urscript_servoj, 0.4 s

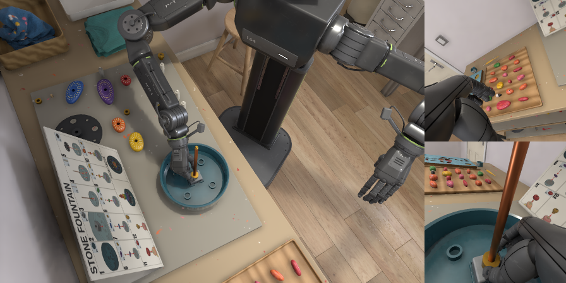R joints 73 34 -103 96 48 -26 76, 524 4 59, -15 47 -87, 95 32 1, 8, tips 11 26 103, 14 55 106, 5 38 53, -8 36 47, -18 35 43. L joints -59 75 86 126 85 -81 21, 379 424 324, 0 0 -100, -100 0 0, 81, tips 13 10 103, 18 -89 104, 3 -90 105, -11 -90 102, -24 -88 86. Torso joints 742. Base. Camera 884 227 1068, -43 -21 -88, -55 83 7
servoj([1.2779, 0.5904, -1.8029, 1.6676, 0.8377, -0.4502, 1.3269]) # right
rq_move(230) # right
set_thumb([0.011, 0.026, 0.103]) # right
set_index([0.014, 0.055, 0.106]) # right
set_middle([0.005, 0.038, 0.053]) # right
set_ring([-0.008, 0.036, 0.047]) # right
set_little([-0.018, 0.035, 0.043]) # right
servoj([-1.0316, 1.3123, 1.4952, 2.1974, 1.4896, -1.4097, 0.3737]) # left
rq_move(0) # left
set_thumb([0.013, 0.010, 0.103]) # left
set_index([0.018, -0.089, 0.104]) # left
set_middle([0.003, -0.090, 0.105]) # left
set_ring([-0.011, -0.090, 0.102]) # left
set_little([-0.024, -0.088, 0.086]) # left
set_torso([0.742])
set_base([0.000, 0.000, 0.0000])

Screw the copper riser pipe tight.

servoj([1.1078, 0.6034, -1.6126, 1.7539, 0.5178, -0.6954, 1.6273]) # right
rq_move(255) # right
set_thumb([0.020, 0.052, 0.092]) # right
set_index([0.018, 0.027, 0.092]) # right
set_middle([0.005, 0.037, 0.054]) # right
set_ring([-0.009, 0.035, 0.047]) # right
set_little([-0.018, 0.034, 0.043]) # right
servoj([-1.0318, 1.3143, 1.4947, 2.1972, 1.4883, -1.4095, 0.3755]) # left
set_base([0.000, 0.000, 0.0003])
